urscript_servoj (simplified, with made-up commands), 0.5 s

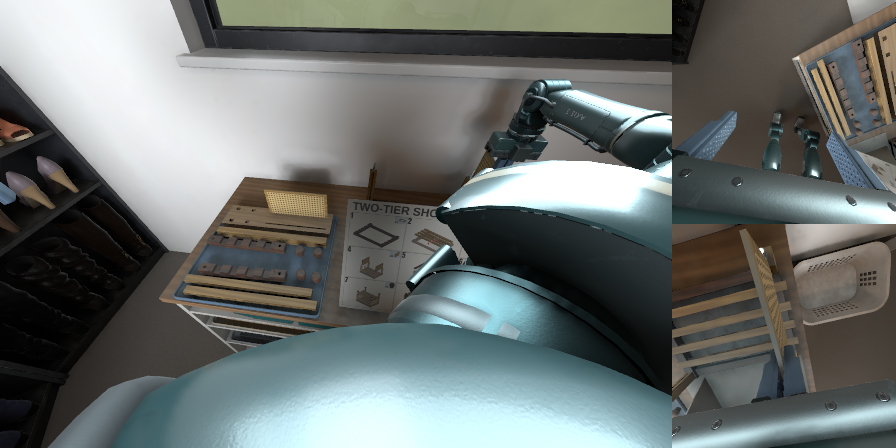R joints 89 110 -92 70 -89 87 10, 180 -736 240, 0 -1 -100, -77 -64 0, 3. L joints 121 28 -107 73 117 -97 42, 526 169 436, 0 0 -100, 0 -100 0, 110. Torso joints 423. Base. Head -42 47. Camera 88 -53 611, 51 -46 -73, -67 -74 0
right: servoj([1.5505, 1.9202, -1.5983, 1.2238, -1.5517, 1.5231, 0.1800])
right: rq_move(247)
left: servoj([2.1168, 0.4842, -1.8711, 1.2707, 2.0364, -1.6858, 0.7409])
left: rq_move(0)
set_torso([0.423])
set_base([0.000, 0.000, 0.0000])
set_head([-0.7331, 0.8198])

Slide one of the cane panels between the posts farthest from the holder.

right: servoj([1.5936, 1.8756, -1.8933, 1.1770, -1.4620, 1.2867, 0.1641])
right: rq_move(255)
left: servoj([2.1152, 0.4849, -1.8707, 1.2723, 2.0351, -1.6847, 0.7417])
